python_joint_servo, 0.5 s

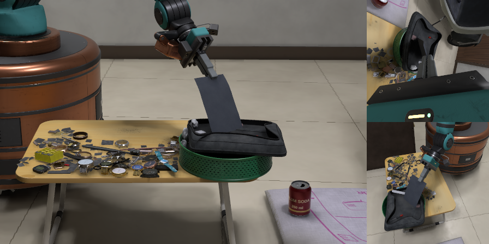R joints -13 32 128 32 -34 76, 800 101 476, 77 -13 -63, 62 -10 78, 2. Camera 1792 -1080 923, -63 69 -35, 73 68 1
arm.servo_j([-0.226, 0.557, 2.241, 0.566, -0.590, 1.332])
arm.gripper.move(0.002)

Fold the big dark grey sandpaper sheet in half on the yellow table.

arm.servo_j([-0.135, 0.355, 2.298, 0.098, -0.162, 1.497])
arm.gripper.move(0.000)
